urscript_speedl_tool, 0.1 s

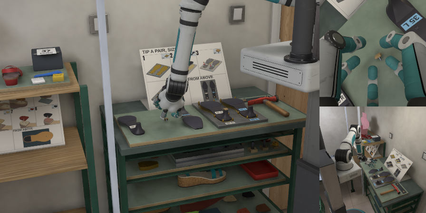R 17 589 1622, -12 63 76, 11 77 -63, 46, tips 0 -31 146, 29 -10 147, 18 25 146, -18 25 147, -29 -10 147. Base. Camera 665, -1 34 94, 100 3 0

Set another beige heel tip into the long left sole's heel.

speedl(in_tool([0.017, -0.029, 0.048, -0.96, 0.03, 0.03]), a=5)
rq_move(182)
set_thumb([0.000, 0.000, 0.000])
set_index([0.000, 0.000, 0.000])
set_middle([0.000, 0.000, 0.000])
set_ring([0.000, 0.000, 0.000])
set_little([0.000, 0.000, 0.000])
set_base([0.000, 0.000, 0.00])
